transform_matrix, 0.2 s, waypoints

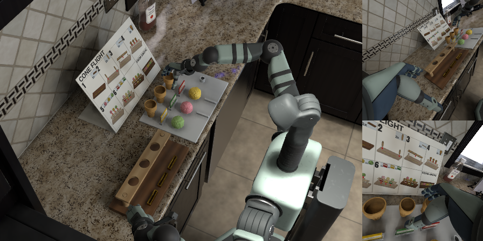R 625 -301 149, 26 33 -91, 80 -59 1, 74, tips 12 -4 105, 18 83 105, 3 82 105, -11 83 102. L 382 331 259, -14 -39 -91, -94 33 0, 81, tips 13 10 103, 18 -89 104, 3 -90 105, -11 -90 102. Base. Camera 64 819 1506, 25 -56 -79, -90 -43 2
right matrix: 0.535 0.804 0.259 0.625 0.733 -0.594 0.331 -0.301 0.420 0.013 -0.907 0.149; gripper: 0.074; thumb: 0.012 -0.004 0.105; index: 0.018 0.083 0.105; middle: 0.003 0.082 0.105; ring: -0.011 0.083 0.102
left matrix: -0.302 -0.944 -0.136 0.382 -0.860 0.331 -0.389 0.331 0.412 -0.001 -0.911 0.259; gripper: 0.081; thumb: 0.013 0.010 0.103; index: 0.018 -0.089 0.104; middle: 0.003 -0.090 0.105; ring: -0.011 -0.090 0.102
base: 0.000 0.000 0.000

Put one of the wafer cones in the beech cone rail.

right matrix: 0.587 0.755 0.293 0.635 0.681 -0.656 0.324 -0.345 0.437 0.010 -0.899 0.143; thumb: 0.012 -0.003 0.105
left matrix: -0.302 -0.944 -0.136 0.382 -0.860 0.331 -0.388 0.331 0.411 -0.001 -0.912 0.258
